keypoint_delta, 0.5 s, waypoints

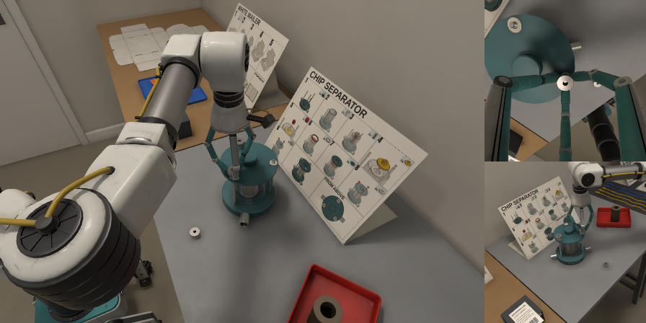R -30 531 486, 0 100 0, -76 0 -65, 22, tips 0 -18 198, 16 8 199, -14 9 198. Base. Camera 705, -1 72 70, 100 1 0

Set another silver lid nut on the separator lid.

R500502500489500456511500544t500516495i477487490m521487491 B500500500
